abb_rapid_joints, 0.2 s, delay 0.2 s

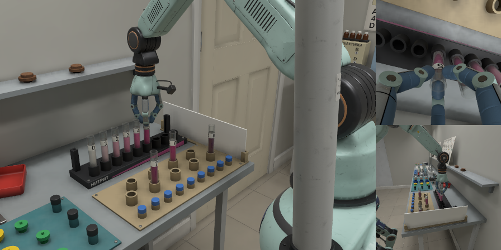R joints 4 38 87 1 48 -81, 551 -35 124, 1 1 -100, 23 97 1, 13, tips 0 -14 146, 12 7 146, -13 7 146. Torso joints 282. Base. Camera -225 615 546, 62 -67 -40, -73 -68 1
MoveAbsJ [3.7,37.8,86.8,1.1,47.6,-80.9], vmax, fine, tool0;
g_MoveTo 13.1;
Set_thumb [0.0,-14.2,145.6];
Set_index [12.2,7.2,145.9];
Set_middle [-13.4,7.2,145.6];
Set_torso [281.8];
Set_base [0.0,0.0,0.0];

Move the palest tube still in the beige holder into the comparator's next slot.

MoveAbsJ [3.6,37.7,86.8,1.1,47.7,-80.8], vmax, fine, tool0;
g_MoveTo 23.4;
Set_thumb [0.0,-20.5,146.1];
Set_index [17.4,9.8,146.5];
Set_middle [-18.5,9.9,146.1];
Set_base [-0.1,-0.2,0.0];
